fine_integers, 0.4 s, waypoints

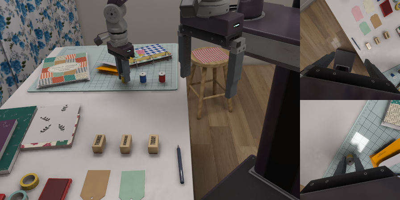R 290 -531 34, 0 0 -100, 0 -100 0, 26. L 406 -30 264, 0 0 -100, 0 -100 0, 110. Camera 808 284 554, -51 -66 -55, -76 65 -6
29006,-53144,3414,-31407,-18,72,2647,40631,-3018,26405,-31415,0,36,11000

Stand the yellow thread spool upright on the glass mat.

29014,-53145,3354,-31400,-22,81,5747,40626,-2984,26403,-31426,-1,21,11000
